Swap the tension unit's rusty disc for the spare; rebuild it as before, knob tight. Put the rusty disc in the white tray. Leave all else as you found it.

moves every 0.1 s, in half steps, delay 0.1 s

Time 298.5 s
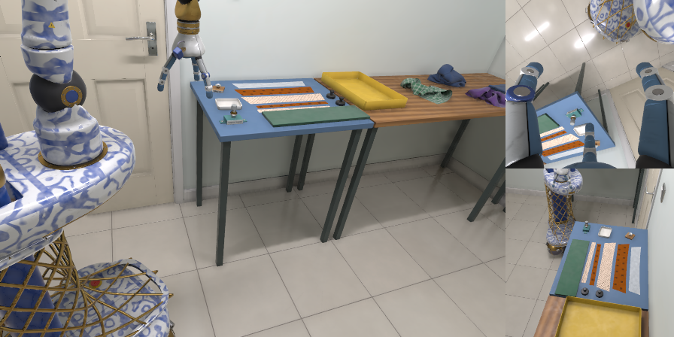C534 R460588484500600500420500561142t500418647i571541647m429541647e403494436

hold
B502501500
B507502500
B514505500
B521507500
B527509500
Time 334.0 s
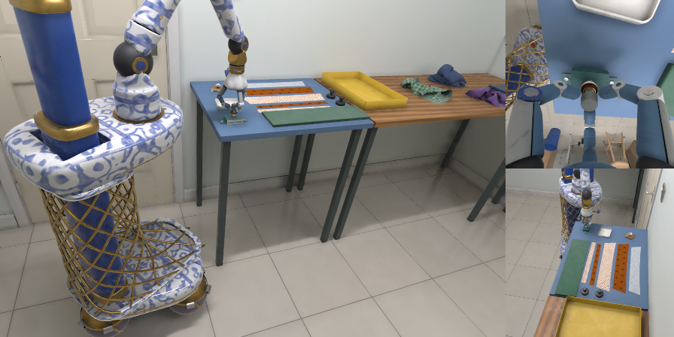C534 R493636557500600500596500472031t500477632i520511632m480511632e455508526

R500498500500618500500
R500500500500618500500
R500500500500618500500
R500500500500618498500
R500500500500618498500
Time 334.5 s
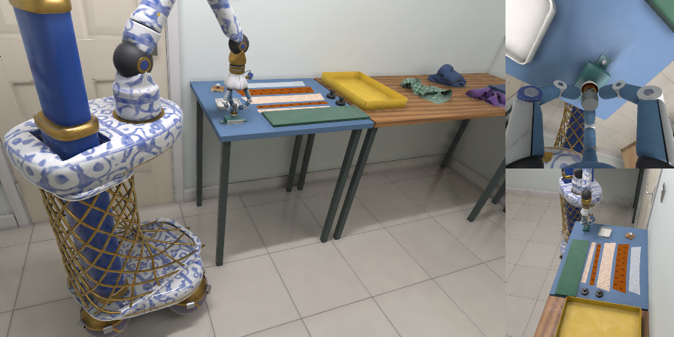C534 R493636557500600500521500402031t500477632i520511632m480511632e449509533

R498500500500618500500e480506522
R500500500500618500500
R500500500500620500500
R500500500500610500500
R500500500500570500500
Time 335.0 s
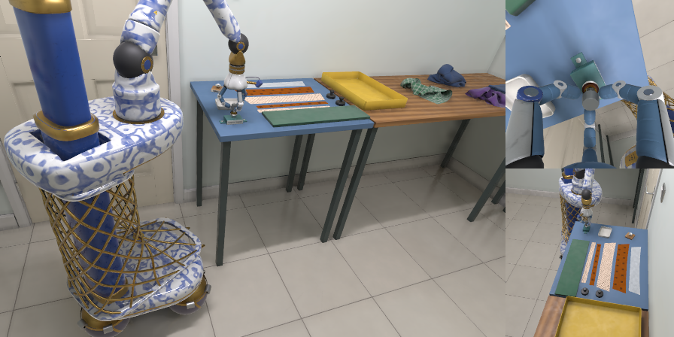C534 R493636557500600500426500433031t500477632i520511632m480511632e444511540

hold
hold
hold
Rt500505500i496498500m504498500
hold
Rt500505500i496498500
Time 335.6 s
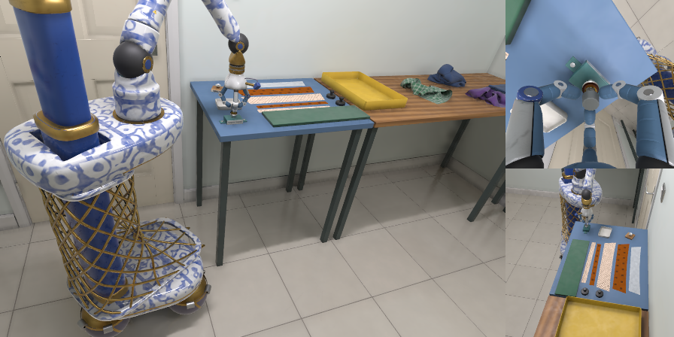C534 R493636557500600500418500442027t500479632i519511633m481511632e443511541

Rt500503500i496498500m504498500
Rt500503501i500501500m504498501
Rt500498500i499500499m500500501
Rt500502498i494496496m504497497
Rt500505496i489493493m509495493
R500500500500486500500t500505497i491495495m507496495
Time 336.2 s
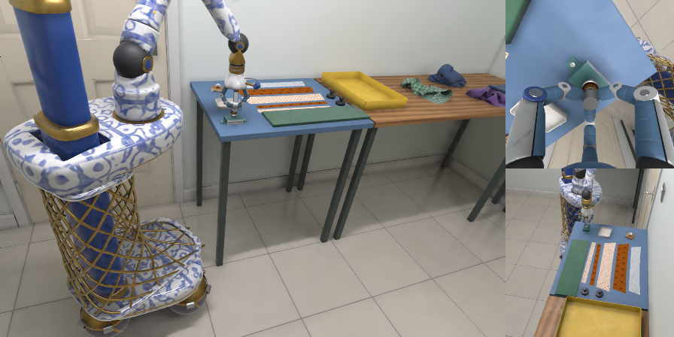C534 R493636557500600500418500442019t500483632i516509632m485509632e443511541

R500500500500462500500t500505497i491495494m508496494
R500500500500432500500i490495494m508496495
R500498500500402500500
R500498500500386500500t500506497i489494493m510495494
R500498500500382500500t500507496i488493492m511494493
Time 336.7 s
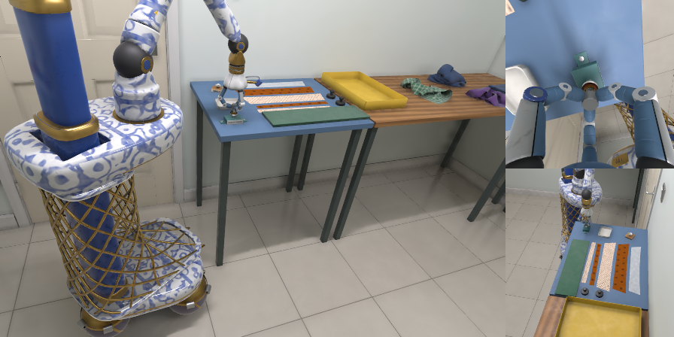C534 R493636557500600500472500404018t500483631i515509632m485508631e447509536

R500498500500382500500t500508495i487492491m513494491
R500498500500380500500
R500498500500380500500e525494469
R500498500500382500500
R500498500500380500500m513494492
